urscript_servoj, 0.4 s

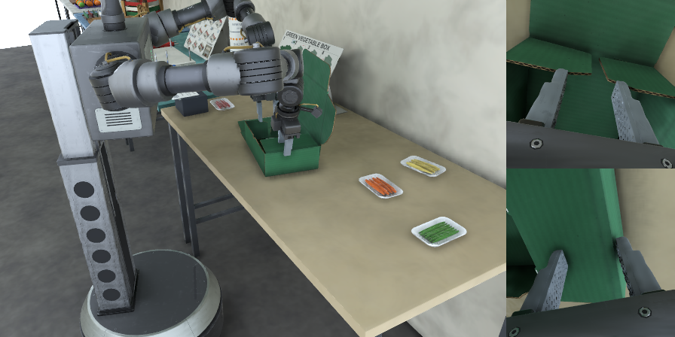R joints 103 31 -108 105 -61 13 -21, 514 -154 913, -2 28 -96, 10 -95 -28, 50. L joints 108 10 -115 101 -65 13 98, 504 87 910, 1 0 -100, 99 13 1, 45. Torso joints 688. Base. Camera 269 -1344 1517, 11 86 -49, 99 -14 -3
servoj([1.7890, 0.5491, -1.8877, 1.8323, -1.0597, 0.2301, -0.3602]) # right
rq_move(140) # right
servoj([1.8899, 0.1759, -2.0076, 1.7688, -1.1383, 0.2239, 1.7026]) # left
rq_move(150) # left
set_torso([0.688])
set_base([0.000, 0.000, 0.0000])

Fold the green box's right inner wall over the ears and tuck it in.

servoj([1.7897, 0.3900, -1.9817, 1.7848, -1.1397, 0.1504, -0.2909]) # right
rq_move(164) # right
servoj([1.8770, 0.1746, -2.0150, 1.7605, -1.1328, 0.2204, 1.6952]) # left
rq_move(147) # left
set_torso([0.687])
set_base([0.000, 0.000, 0.0002])
